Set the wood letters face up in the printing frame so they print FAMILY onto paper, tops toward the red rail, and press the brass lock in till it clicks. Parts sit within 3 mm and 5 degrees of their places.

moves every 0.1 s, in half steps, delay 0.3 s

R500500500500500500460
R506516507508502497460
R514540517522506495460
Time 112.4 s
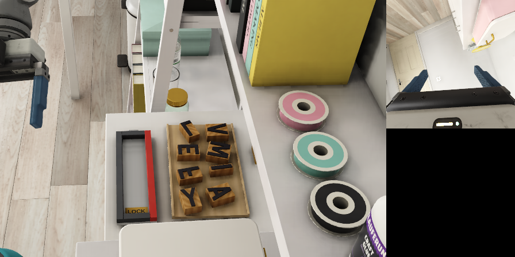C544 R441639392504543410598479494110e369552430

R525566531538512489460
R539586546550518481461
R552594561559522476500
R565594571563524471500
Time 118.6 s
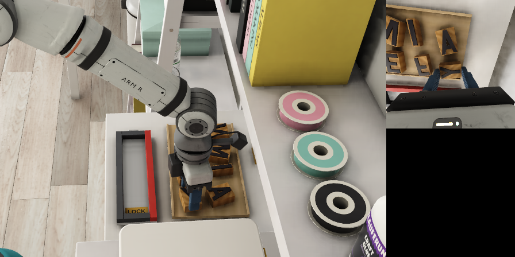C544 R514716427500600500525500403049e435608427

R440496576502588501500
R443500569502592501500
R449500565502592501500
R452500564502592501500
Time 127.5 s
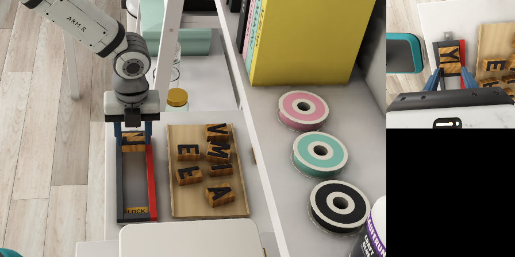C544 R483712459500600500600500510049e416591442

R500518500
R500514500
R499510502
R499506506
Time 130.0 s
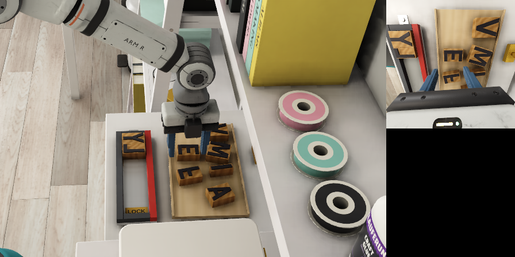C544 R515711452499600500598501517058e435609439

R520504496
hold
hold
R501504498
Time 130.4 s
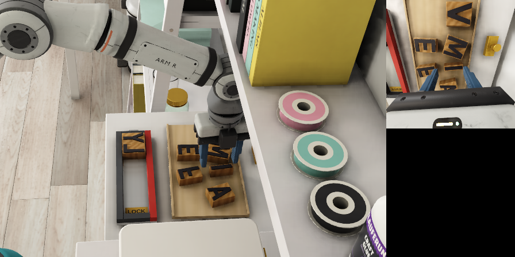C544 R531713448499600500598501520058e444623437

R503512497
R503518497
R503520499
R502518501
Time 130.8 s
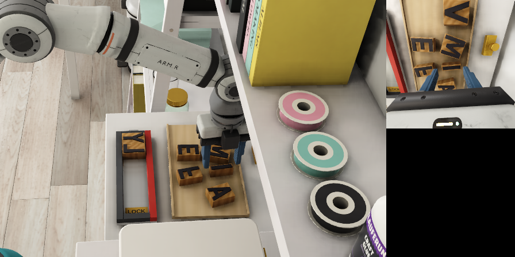C544 R531714448500600500598500520058e444623437

R500514500500500500481
hold
hold
R500500500
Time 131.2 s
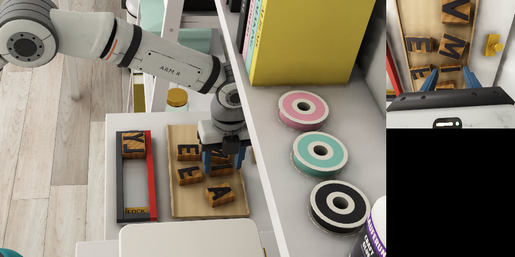C544 R532717447500600500598500520058e445626437

hold
hold
R500484500
R497468501
R484456502500502500500
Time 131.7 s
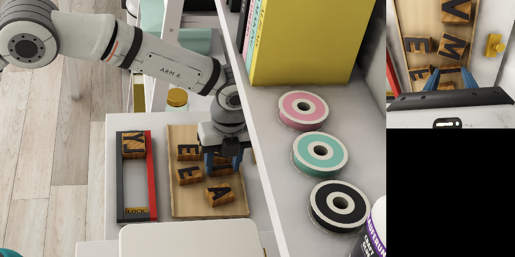C544 R532718447500600500598500520049e446626437

R463458505
R424472508500504500500
R391488512500506500500
R368498515500508500500
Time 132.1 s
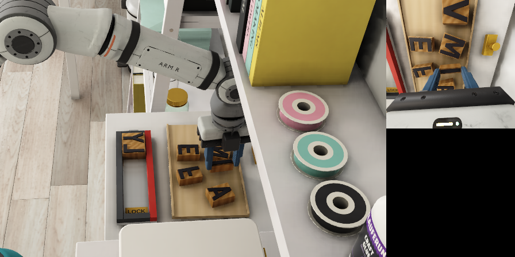C544 R531713447500600500598500520049e444623437

R366500514499510502500
R373500513501510503500
R385502512501508503500
R408504509
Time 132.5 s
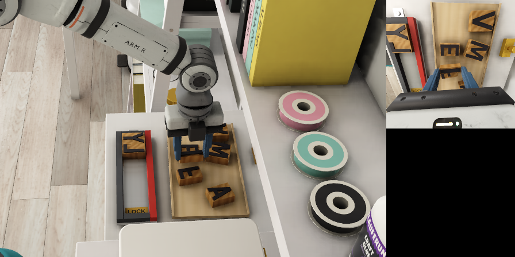C544 R511710450501600500599499516049e431605438

R433506507499502502500
R464504506
hold
hold
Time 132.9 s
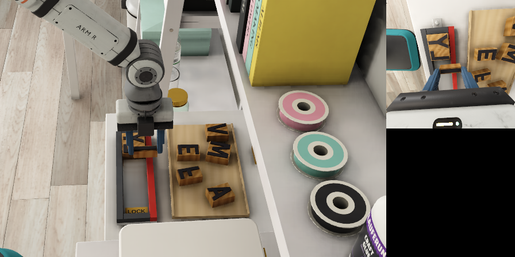C544 R488710452500600500599500511049e418592439

hold
R501506498
R501514498
R502520501
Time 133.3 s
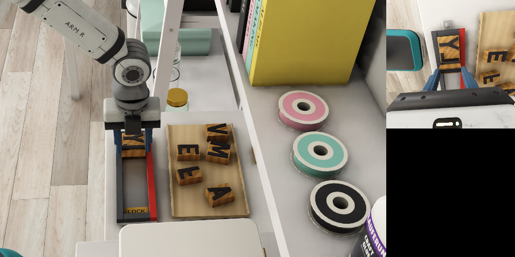C544 R484711452500600500599501510049e415590439

R502518501
R500518500
R500518500
R500518500
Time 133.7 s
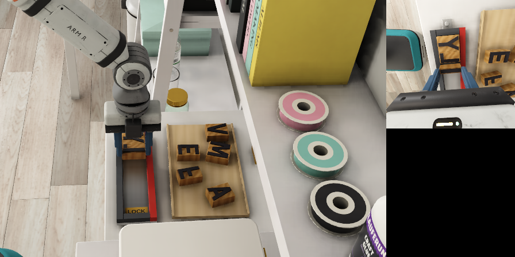C544 R484713452499600500599501510049e417591439

R499514502
R498508504
R499502506
R499500506500498500500
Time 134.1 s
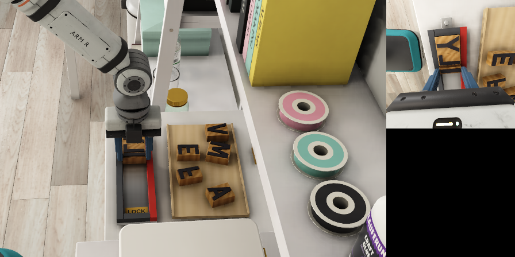C544 R484717452499600500599501510049e419593440

hold
hold
R499500502500500500515
R499500502500500500509
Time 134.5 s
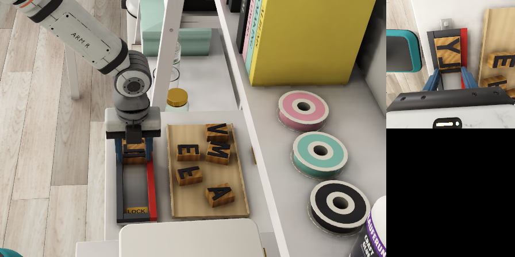C544 R484718453500600499599500511049e419593440

hold
hold
R500498500
R500488500
R504476500
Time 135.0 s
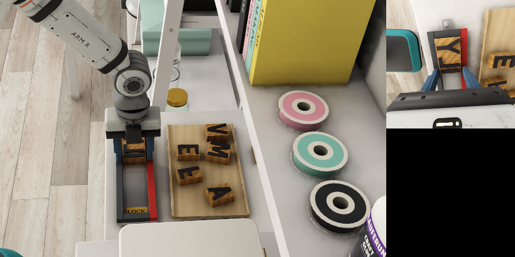C544 R484718453500600499599500511058e419593440

R529466504500504500500
R558466508500510500500
R590478514502518501500
R611490517502524501500
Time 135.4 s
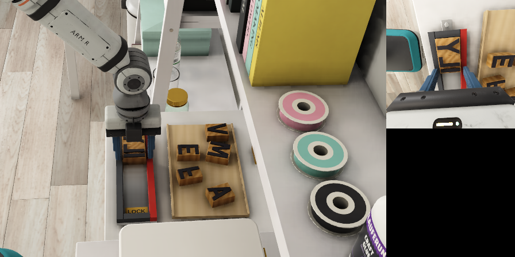C544 R484716453500600499599500511058e418593440

R621500519500528500500
R621502519501528498500
R613502518501526498500
R601504515501522498500
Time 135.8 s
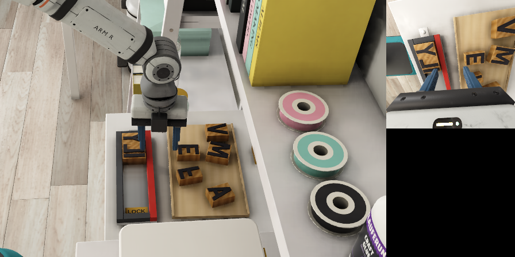C544 R500711456499600500600501500058e426599441

R580508512501514498500
R555508509501508498500
R529504504501504498500
R512500503
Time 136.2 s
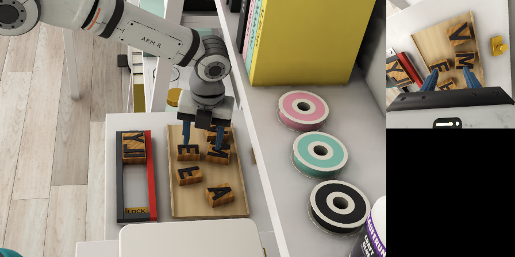C544 R523712460499600500598501482058e439617443

hold
hold
hold
R498506499
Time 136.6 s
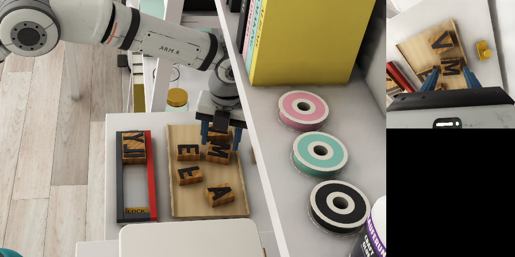C544 R531713461500600500598500478058e444625444

R498512499
R501520498
R501522498
R500522500
R498516499500500500481
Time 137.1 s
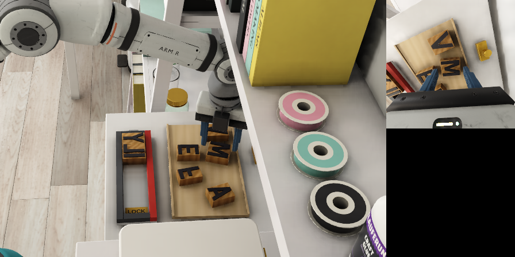C544 R531714461500600500598500478058e444625444

hold
R500502500
hold
hold
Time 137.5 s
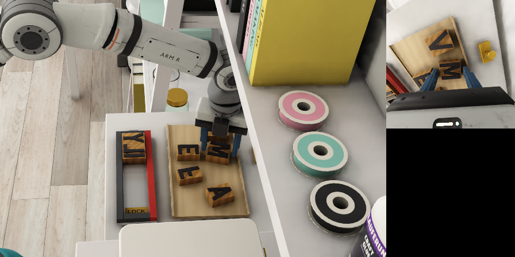C544 R531718461500600500598500478058e445627444

hold
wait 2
R500482500
R496466498
R485456495500498500500
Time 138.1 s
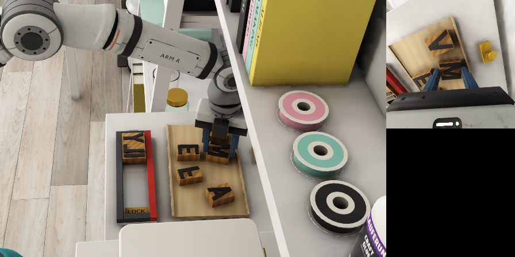C544 R531718461500600500598500478049e445627444

R464460488500494500500
R429472477500486500500
R393488465500478500500
R374498459499474502500
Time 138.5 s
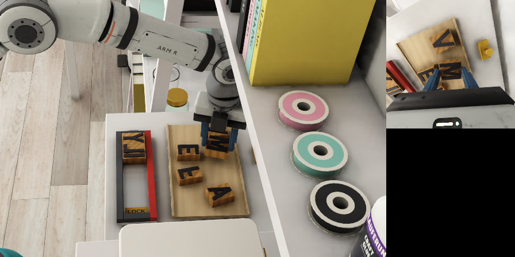C544 R529712460500600500598500479049e443624444

R372500458497472501500
R378502458497472501500
R387502463499476502500
R410504471499484502500
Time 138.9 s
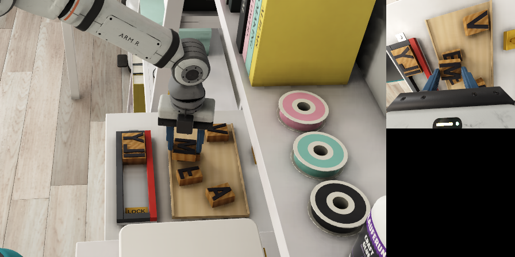C544 R508710453500600500600500494049e431605440

R437506480499490502500
R467504490
R489502495
hold
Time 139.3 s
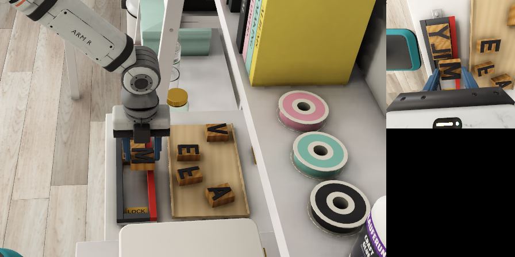C544 R487711446500600500600500509049e418592436

R500500500
hold
hold
R500506500
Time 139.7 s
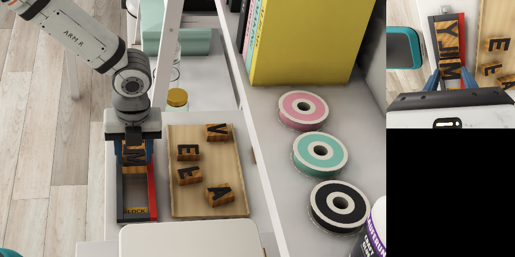C544 R484711445500600500600500510049e416590436

R500512500
R500516500502498501500
R500518500
R501518498
R500518500
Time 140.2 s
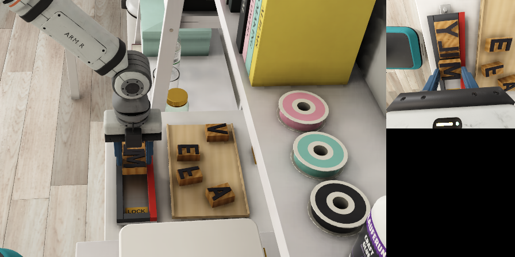C544 R484713445500600500600500510049e416591436

R500516500
R499514502
R500508504
R499502506
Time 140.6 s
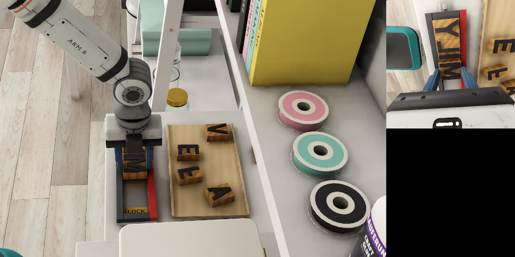C544 R484716445499600501599501511049e419592436

hold
R499500502
hold
hold
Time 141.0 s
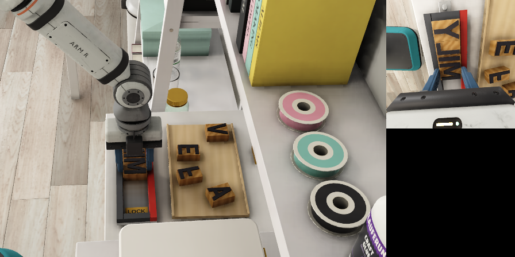C544 R485718446499600500599501510049e420593436

R499500502500500500514
R499500502500500500509
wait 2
R500496500
R500488500
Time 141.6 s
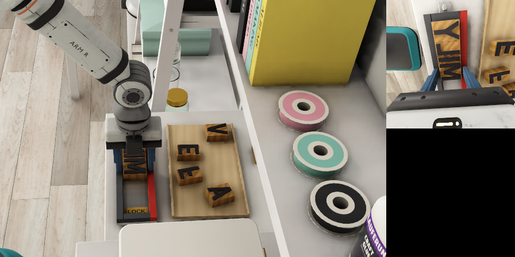C544 R484718446500600500599500510059e420593436

R503476497
R526466490500496500500
R557464482500492500500
R588478470500486500500
R607492463500480500500
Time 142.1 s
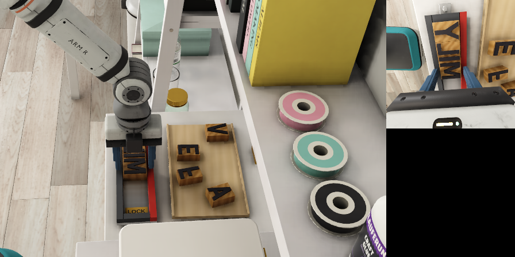C544 R485716446499600500599501510058e419592436

R617500459498476499500
R617500459499476497500
R609502462499480497500
R597506465501484498500
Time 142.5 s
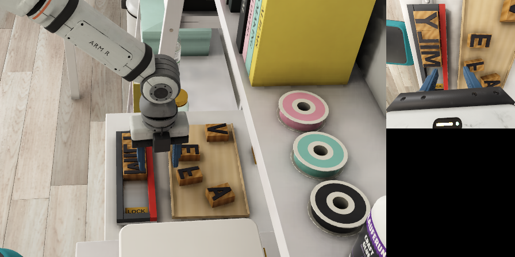C544 R500711441499600501598501520058e425598434

R578508474500488500500
R555506481498492499500
R530504492499496497500
hold
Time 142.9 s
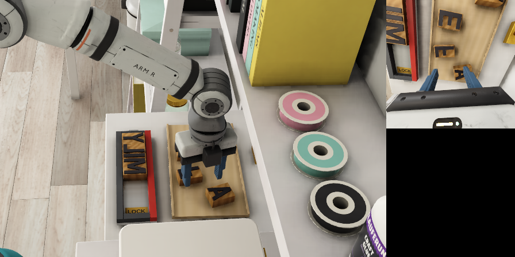C544 R523712433499600500594500534058e439613430

hold
hold
R500506500
R500512500
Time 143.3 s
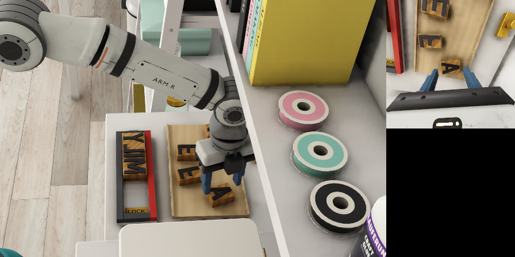C544 R530713431500600500593500537058e443621429

R500520500
R500522500
R500520500
R500516500500500500481
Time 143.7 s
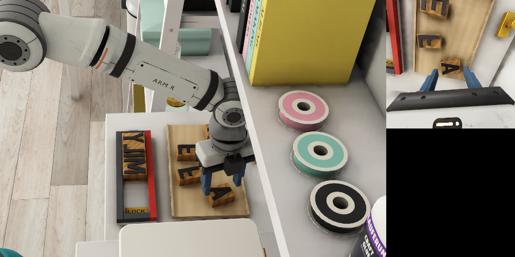C544 R530714431500600500593500537058e444621429

hold
hold
hold
hold
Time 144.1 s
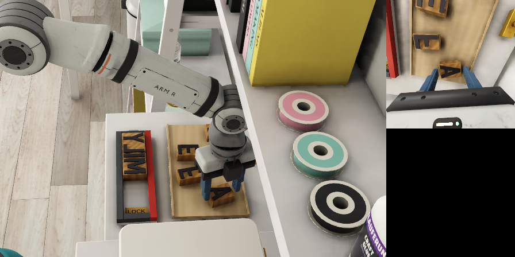C544 R531718431500600500593500537057e445623429

hold
R500484500
R497468501
R488456501500502500500
R472460503500504500500
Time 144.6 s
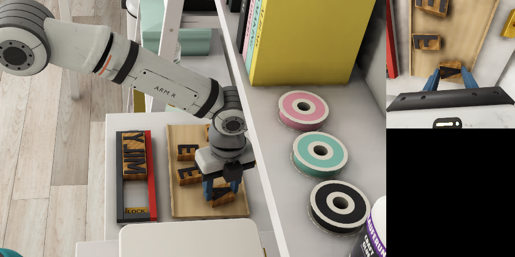C544 R530718431500600500593500537049e445623429

R434472505500510500500
R397486510500518500500
R373494513500524500500
R372500512501526503500
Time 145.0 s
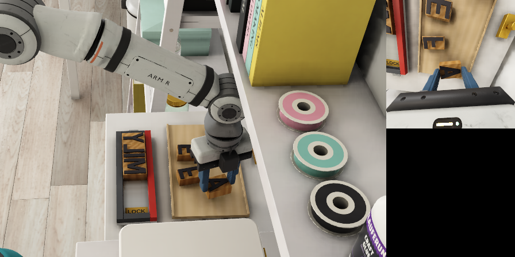C544 R527711431500600500594500535049e442618429

R380502509501524503500
R391504508501520503500
R413504507499514502500
R438506507499510502500
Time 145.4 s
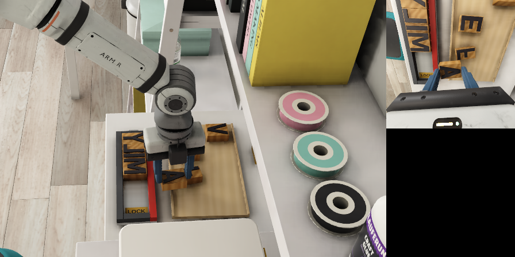C544 R502710434500600500598500519049e427600430

R467504505
hold
hold
hold
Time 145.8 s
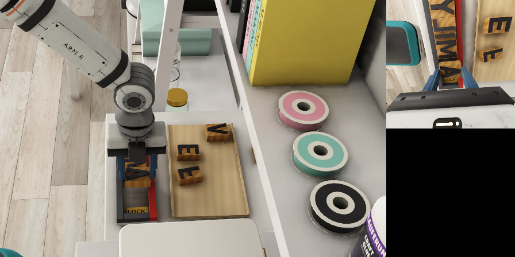C544 R486711435500600500599500510049e417591431

hold
R500506500
R500512500501498498500
R500518500
R500518500
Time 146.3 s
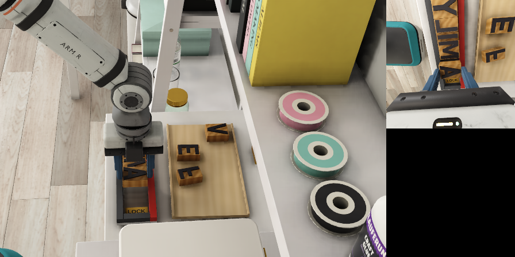C544 R486711435500600500599500510049e416590431

R500520500
R500518500
R500516500
R499512502
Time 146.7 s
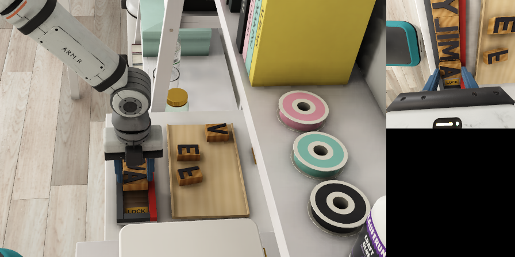C544 R486714435500600500599500511049e418591431

R500508504
R499504506
hold
R499500502
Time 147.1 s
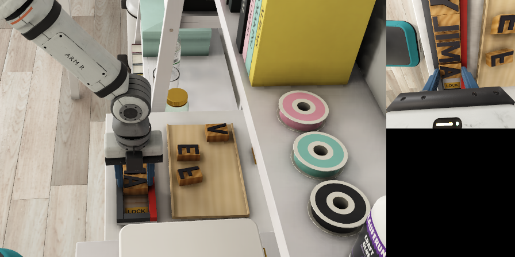C544 R486718435500600500599500511049e420593431

R499500502
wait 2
R499500502500500500514
R499500502500500500509
hold
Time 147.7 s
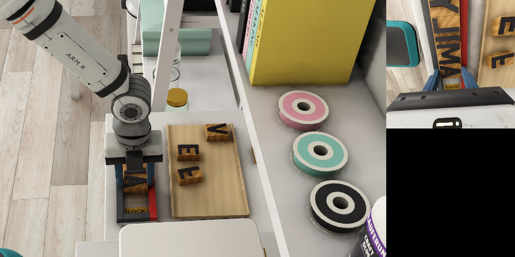C544 R486718436501600500599500511049e420593431

hold
hold
hold
R500492500
R500478500
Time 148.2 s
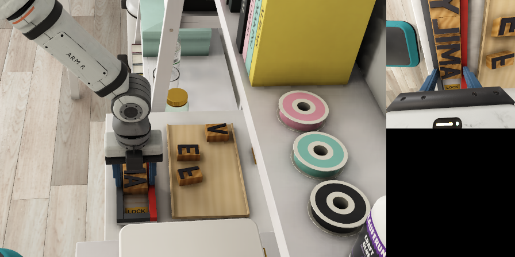C544 R485718436500600500599500511058e420593432

R522468505500496500500
R560464514500490500500
R598474522500484500500
R615490528500480500500
R604502527500480500500
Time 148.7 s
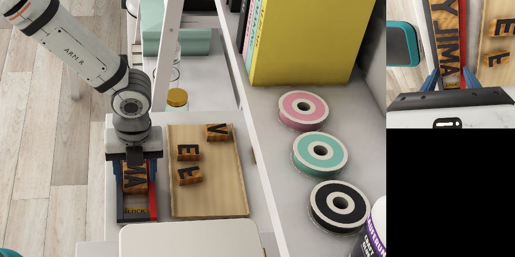C544 R487714436501600500599499512058e419592432

R582506522500486500500
R553504513500492500500
hold
R506500501
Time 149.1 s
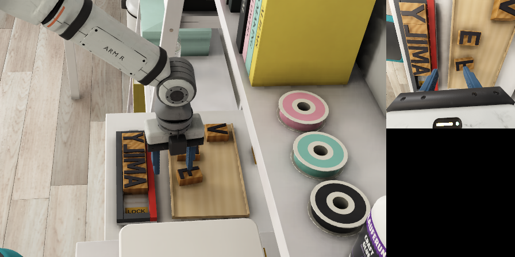C544 R507712441500600500597500524058e429602434

hold
hold
R500508500
R500514500500502500500
